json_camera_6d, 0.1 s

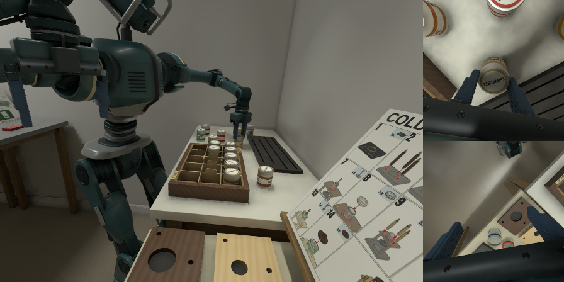R -264 -48 366, -6 95 32, 65 -21 73, 110. L 140 -25 994, -5 95 31, 75 -17 64, 48. Base. Camera 347, 5 -95 -32
{"right": {"position": [-0.264, -0.048, 0.366], "rotation": [-0.758, -0.250, 0.602, 0.650, -0.206, 0.732], "gripper": 0.110}, "left": {"position": [0.140, -0.025, 0.994], "rotation": [-0.657, -0.268, 0.705, 0.752, -0.169, 0.637], "gripper": 0.048}, "base": [0.000, 0.000, 0.000]}

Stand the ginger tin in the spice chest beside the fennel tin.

{"right": {"position": [-0.264, -0.048, 0.366], "rotation": [-0.758, -0.250, 0.602, 0.650, -0.206, 0.732], "gripper": 0.110}, "left": {"position": [0.140, -0.027, 0.993], "rotation": [-0.658, -0.268, 0.704, 0.751, -0.169, 0.638], "gripper": 0.040}, "base": [0.000, 0.000, 0.000]}
